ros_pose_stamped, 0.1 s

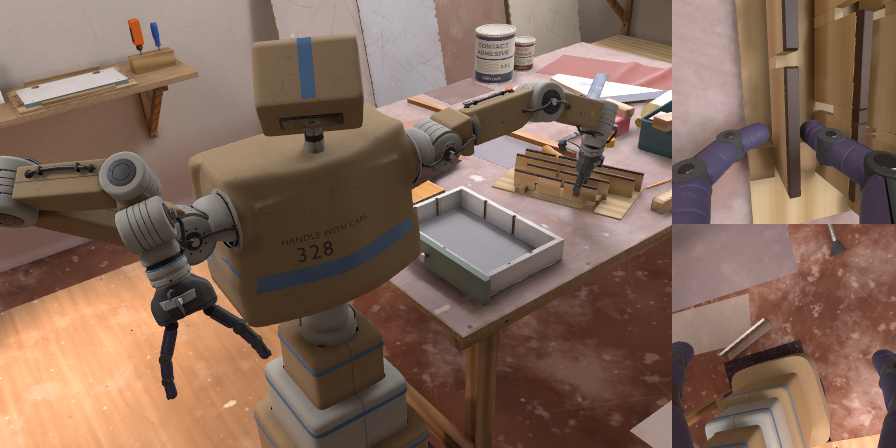R 305 -349 305, 42 10 -90, -31 -92 -25, 126, tips 0 -74 146, 0 74 147. L -24 842 56, -27 18 -94, -33 90 27, 22, tips 0 19 146, 0 -19 146. Base. Camera 1046 -542 981, -75 42 -52, 53 85 -8
right_pose: {position: {x: 0.3047, y: -0.3491, z: 0.3054}, orientation: {x: -0.957, y: 0.183, z: -0.204, w: 0.093}}
right_gripper: {position: 0.1261}
right_thumb: {thumb_x: 0.0000, thumb_y: -0.0744, thumb_z: 0.1461}
right_index: {index_x: 0.0000, index_y: 0.0736, index_z: 0.1467}
left_pose: {position: {x: -0.0235, y: 0.8425, z: 0.0561}, orientation: {x: 0.187, y: -0.968, z: -0.117, w: 0.117}}
left_gripper: {position: 0.0216}
left_thumb: {thumb_x: 0.0000, thumb_y: 0.0194, thumb_z: 0.1460}
left_index: {index_x: 0.0000, index_y: -0.0188, index_z: 0.1463}
base: {forward: 0.0000, left: 0.0000, turn_left: 0.000}

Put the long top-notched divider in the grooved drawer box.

right_pose: {position: {x: 0.3046, y: -0.3490, z: 0.3054}, orientation: {x: -0.957, y: 0.183, z: -0.203, w: 0.093}}
left_pose: {position: {x: -0.0236, y: 0.8426, z: 0.0565}, orientation: {x: 0.187, y: -0.968, z: -0.118, w: 0.117}}
left_gripper: {position: 0.0155}
left_thumb: {thumb_x: 0.0000, thumb_y: 0.0144, thumb_z: 0.1460}
left_index: {index_x: 0.0000, index_y: -0.0148, index_z: 0.1463}
